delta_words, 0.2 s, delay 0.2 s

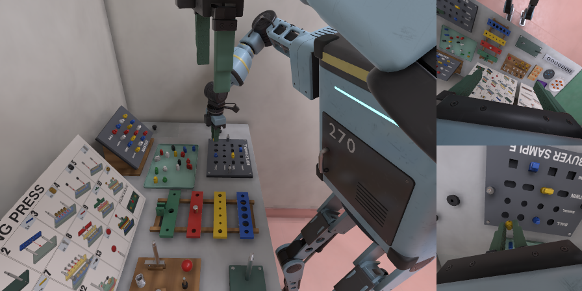R 0 567 854, 0 100 0, 38 0 -92, 16. L -8 109 347, 0 100 0, 25 0 -97, 110. Base. Camera 632, 1 58 81, 100 -2 0

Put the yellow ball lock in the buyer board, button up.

R right 6 down 21 away 11 cw 10 close 16 L away 1 tipaway 0 B500500500
